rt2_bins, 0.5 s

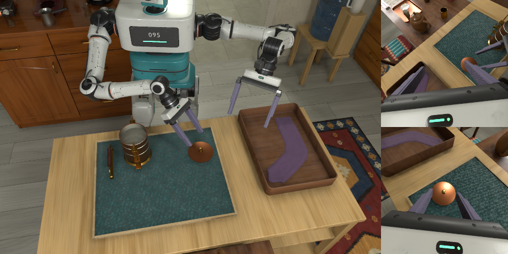R 463 182 100, 32 53 -78, 86 -51 0, 76. L 491 379 260, 53 -24 -81, -41 -91 0, 128. Base. Camera 1241 199 1086, -64 -3 -77, -5 100 0

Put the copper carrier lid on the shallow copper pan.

0 130 133 118 129 128 130 164 128 139 129 129 128 126 0 128 128 128
